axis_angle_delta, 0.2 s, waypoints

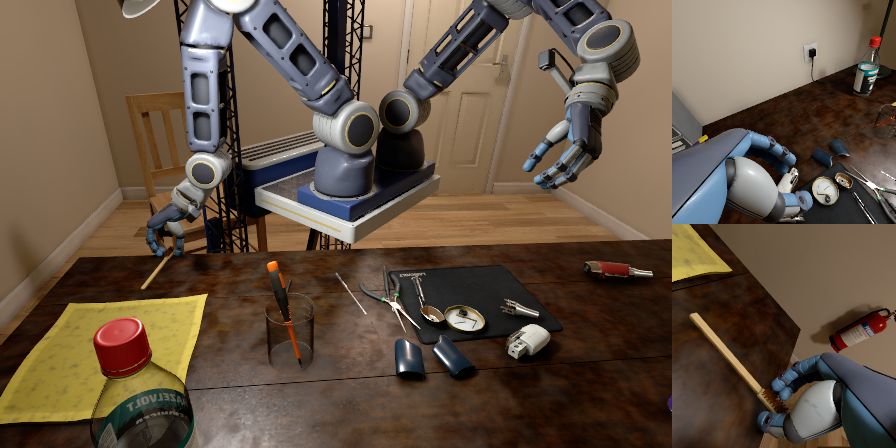R 10 -495 13, 0 0 -100, -80 -60 0, 24, tips 13 21 105, 20 58 105, 5 57 105, -9 33 56. L 620 -199 263, -50 -28 -82, -68 71 18, 30, tips 12 -18 105, 20 -60 106, 5 -60 105, -9 -34 55. Camera 724 -838 452, -54 71 -45, 78 62 3

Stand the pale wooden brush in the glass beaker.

right position: 0.0 0.0 0.0; gripper: 2.1; thumb: 0.0 0.3 0.0; index: 0.0 -0.3 0.0; middle: 0.0 -0.3 0.0; ring: 0.0 0.0 0.0
left position: 0.0 0.0 0.0; gripper: 3.0; thumb: 0.0 0.0 0.0; index: 0.0 0.0 0.0; ring: 0.0 0.0 -0.1
